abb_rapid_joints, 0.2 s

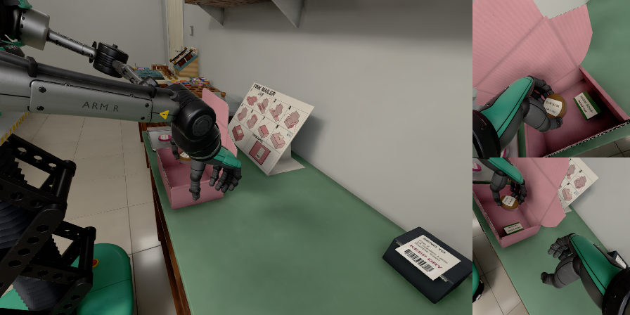R joints 113 84 -126 107 101 -42 -12, 445 -334 167, -12 8 -99, 87 49 -7, 43, tips 15 18 125, 21 76 125, 4 76 125, -12 77 122, -27 78 109. L joints 70 11 -90 92 30 -82 86, 473 -88 116, -1 -1 -100, -100 -1 1, 51, tips 16 -13 124, 21 -80 125, 4 -79 126, -12 -73 121, -27 -75 109. Torso joints 316. Base. Camera 312 -688 457, 43 76 -49, 89 -44 9
T_ROB_R: MoveAbsJ [112.7,83.9,-126.0,107.1,101.2,-41.6,-12.0], vmax, fine, tool0;
T_ROB_R: g_MoveTo 43.5;
T_ROB_R: Set_thumb [15.1,17.5,124.6];
T_ROB_R: Set_index [21.4,75.7,125.4];
T_ROB_R: Set_middle [3.6,76.3,125.4];
T_ROB_R: Set_ring [-12.4,76.5,121.5];
T_ROB_R: Set_little [-27.2,78.5,109.1];
T_ROB_L: MoveAbsJ [69.9,10.9,-89.7,91.9,30.4,-82.3,85.7], vmax, fine, tool0;
T_ROB_L: g_MoveTo 51.5;
T_ROB_L: Set_thumb [15.5,-13.3,124.4];
T_ROB_L: Set_index [21.0,-80.3,125.4];
T_ROB_L: Set_middle [4.0,-79.3,125.7];
T_ROB_L: Set_ring [-12.4,-72.6,121.4];
T_ROB_L: Set_little [-27.4,-74.7,109.3];
Set_torso [315.9];
Set_base [0.0,0.0,0.0];

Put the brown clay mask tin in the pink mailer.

T_ROB_R: g_MoveTo 43.2;
T_ROB_R: Set_thumb [15.3,18.0,124.8];
T_ROB_R: Set_index [21.4,75.6,125.4];
T_ROB_R: Set_ring [-12.4,75.7,121.5];
T_ROB_R: Set_little [-27.2,77.9,109.5];
T_ROB_L: MoveAbsJ [66.8,10.2,-91.5,88.6,27.2,-78.8,86.5], vmax, fine, tool0;
T_ROB_L: g_MoveTo 36.7;
T_ROB_L: Set_thumb [15.8,-31.2,121.5];
T_ROB_L: Set_index [20.3,-70.2,124.2];
T_ROB_L: Set_middle [4.6,-71.0,124.2];
T_ROB_L: Set_ring [-12.4,-73.0,121.4];
T_ROB_L: Set_little [-27.5,-75.0,109.3];
Set_base [0.1,0.1,0.0];
